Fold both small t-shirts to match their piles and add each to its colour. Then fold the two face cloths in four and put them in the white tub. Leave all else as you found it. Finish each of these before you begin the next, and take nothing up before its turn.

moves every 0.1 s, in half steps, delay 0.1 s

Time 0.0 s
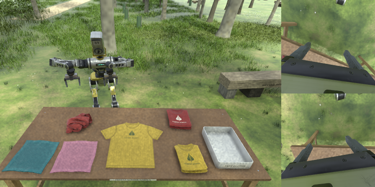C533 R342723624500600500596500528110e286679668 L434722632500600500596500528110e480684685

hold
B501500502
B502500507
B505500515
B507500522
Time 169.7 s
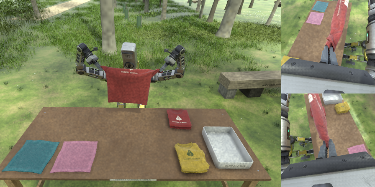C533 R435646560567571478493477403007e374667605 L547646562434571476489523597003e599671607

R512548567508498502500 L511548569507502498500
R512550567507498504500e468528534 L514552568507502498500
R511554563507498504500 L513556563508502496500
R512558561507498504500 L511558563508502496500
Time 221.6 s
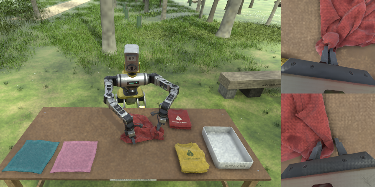C533 R498760483519598495525490404029e445702544 L545745502479597486496513599004e584698576

hold
R500500500500500500490
R500500500500500500490
R500500500500500500496
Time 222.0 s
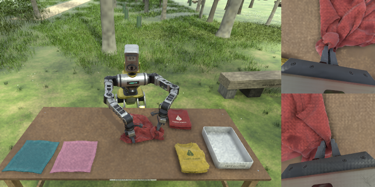C533 R498760483519598495525490404019e445702544 L545745502479597486496513599004e584698576

hold
hold
hold
R500500500500500500492
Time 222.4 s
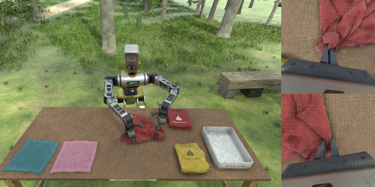C533 R498760483519598495525490404015e445702544 L545745502479597486496513599004e584698576

R500500500500500500492
R500500500500500500495
hold
hold
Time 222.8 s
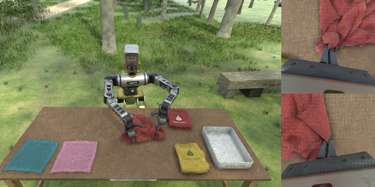C533 R498760483519598495525490404003e445702544 L545745502479597486496513599004e584698576

hold
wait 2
R494484504500502500500 L497488501
R488464511500504500500 L496474505
R480442517498506499500 L493456508
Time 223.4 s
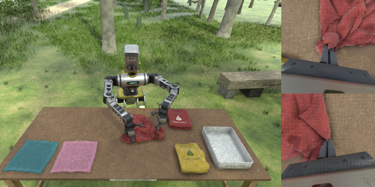C533 R497757484519598494524490403003e442700544 L545742502479597486496513599004e584697576

R476432522499506497500 L492448510499500502500
R475426525499508497500 L491444514
R474426527501508498500 L491446516499502502500
R475428530500506500500 L492446516499502502500
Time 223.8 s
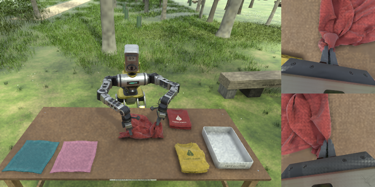C533 R492742490520598492519488403003e430691545 L543731505478597486496514599004e584692577

R475430532499506497500 L492444518499500504500
R474430534499506497500 L491444520
R472430535499506497500 L491446520501500503500
R473432537499506497500e458462518 L491448522501500503500
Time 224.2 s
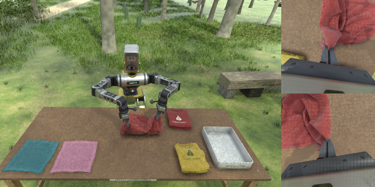C533 R487727497521597490515487402003e420684547 L542719509476596486496514599004e585687579

R470434539499508497500e457462522 L492448525499500504500
R470436541499508496500 L491448527
R470438541499506496500 L493448529499500504500
R469440543500506494500 L490448530
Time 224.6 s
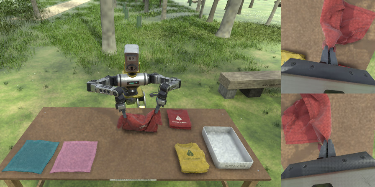C533 R480713505523596488509485401003e410677552 L540708515474595485496515599004e587682582

R469440544500506494500 L491452533499500504500
R468440546500506494500 L491452533499500504500
R470442547500506494500 L493452535501500504500
R471442549500506494500 L492450537499500504500
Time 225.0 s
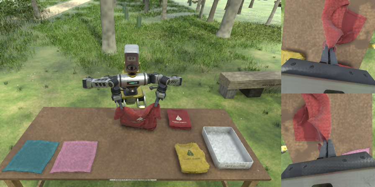C533 R473699516528595486503484401003e401673558 L538697523471594484495515599004e589678585

R473442550500504494500 L491450539499502504500
R474442553500504494500 L493450542499502504500
R476444553500504494500 L492452544499500504500
R478444554500504494500e475480530 L494450544499500504500
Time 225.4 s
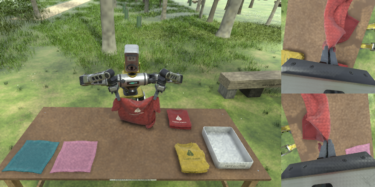C533 R468688526532594485500484401003e394671564 L536687531469593483495517599004e591675588

R482444555499502496500 L493450546498500506500
R483444558499500496500 L493450548498500506500e509476524
R485446558497500495500 L494448551498500506500
R484446560498500493500 L493448553
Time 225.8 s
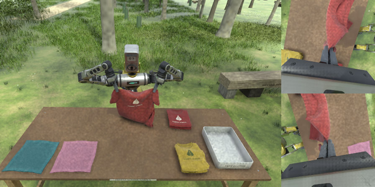C533 R464675540536592483498482402003e390667570 L535675542465592481495518598004e593670593

R486448561 L495450555499500504500
R488450561499500496500 L493450559500500506500
R491450565497500495500 L495450561498500506500
R489450566498500493500 L496452564498500506500
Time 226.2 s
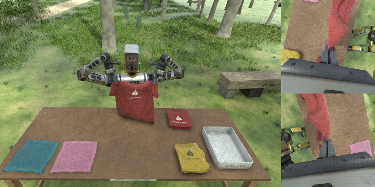C533 R462664554539590482498481402003e388663575 L534664555462590480494519598004e594666598

R489452566500500494500e493478527 L495452566498500506500
R493454565499500496500e497476528 L495452566498502506500
R494458563499500496500e500478525 L495456566498502506500
R496466549499500496500 L495464553
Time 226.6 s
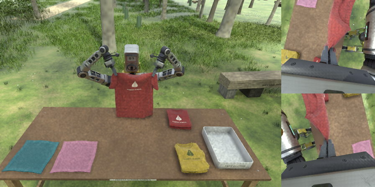C533 R461655566542589481497481402003e388659580 L533656567458588479494520598004e595662604

R500476534 L497476535501500503500
R501490517 L499488516501500503500
L501496504
R500500500
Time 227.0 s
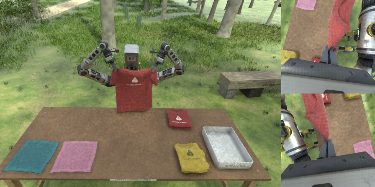C533 R461652571544588481497481402003e388657582 L533652572457588479493520598004e595661605

hold
hold
hold
hold
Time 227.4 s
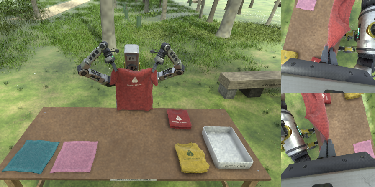C533 R461652570544588481497481402003e388657582 L533652572457588479494520598004e595661605

hold
hold
R496502513 L500504513501500498500
R493504527502500501500 L498510527503500499500
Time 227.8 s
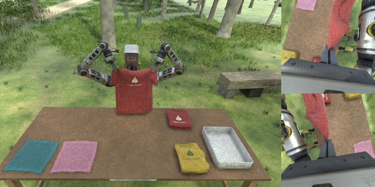C533 R460652571543588482497481402003e388657582 L533653573457588480494519598004e596661606

R490510543504500501500 L496518543503500497500
R490516549505498504500 L496524549506500496500e518504523
R489520551507498504500 L496530551508502496500
R492524550509498505500 L496534549509502497500
